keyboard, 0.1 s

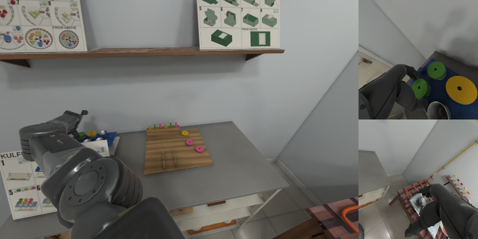R 428 75 -39, 0 100 0, 77 0 64, 96, tips 15 -12 123, 21 106 124, 4 106 125, -13 107 122, -28 104 102. L -660 553 533, 0 100 0, 100 0 -9, 57, tips 15 -11 124, 24 -82 126, 6 -82 125, -10 -43 56, -22 -42 51. Base. Head 50 35. Camera 662, 0 58 81, 100 0 0

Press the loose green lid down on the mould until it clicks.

L> z2 ring 0 1 4 little 0 1 1
